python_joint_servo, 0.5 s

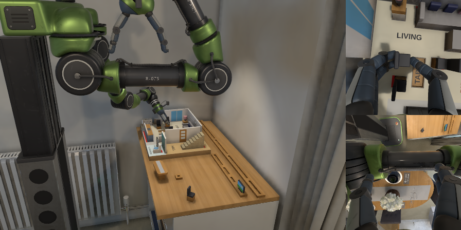R joints 5 80 131 3 109 -2, 243 -237 1540, 0 0 -100, 100 0 0, 126, tips 0 -75 146, 12 74 147, -12 74 147. L joints 57 31 56 45 -107 28, 503 626 924, 50 1 -86, 1 -100 0, 24, tips 0 21 145, 12 -21 146, -12 -20 146. Torso joints 736. Base. Camera 169 -982 1636, 21 90 -37, 97 -22 1
right.servo_j([0.079, 1.401, 2.288, 0.053, 1.897, -0.044])
right.gripper.move(0.126)
right.move_thumb(0.000, -0.075, 0.146)
right.move_index(0.012, 0.074, 0.147)
right.move_middle(-0.012, 0.074, 0.147)
left.servo_j([0.995, 0.539, 0.978, 0.780, -1.859, 0.482])
left.gripper.move(0.024)
left.move_thumb(0.000, 0.021, 0.145)
left.move_index(0.012, -0.021, 0.146)
left.move_middle(-0.012, -0.020, 0.146)
torso.move(0.736)
base.move(0.000, 0.000, 0.000)

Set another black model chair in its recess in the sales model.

left.servo_j([0.993, 0.562, 0.912, 0.743, -1.847, 0.416])
left.gripper.move(0.009)
left.move_thumb(0.000, 0.009, 0.142)
left.move_index(0.012, -0.011, 0.143)
left.move_middle(-0.012, -0.010, 0.143)
